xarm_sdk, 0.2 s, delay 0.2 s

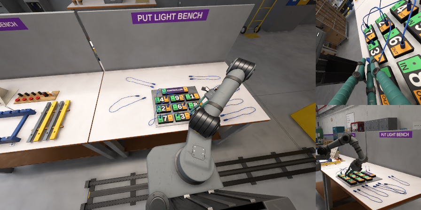R 395 -154 88, -25 75 -62, 96 27 -6, 17. Base. Head -8 55. Camera 11 158 785, 57 -8 -82, -14 -99 0
arm.set_servo_cartesian([395.3, -154.2, 88.2, -174.6, -51.6, 101.7])
arm.set_gripper_position(110)
base.move(0.0, 0.0, 0.0)
head.move(-8.0, 55.0)

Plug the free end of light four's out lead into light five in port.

arm.set_servo_cartesian([399.1, -163.8, 131.4, -205.5, -34.9, 150.5])
arm.set_gripper_position(46)
base.move(0.0, 0.2, 0.0)
head.move(-8.2, 55.0)
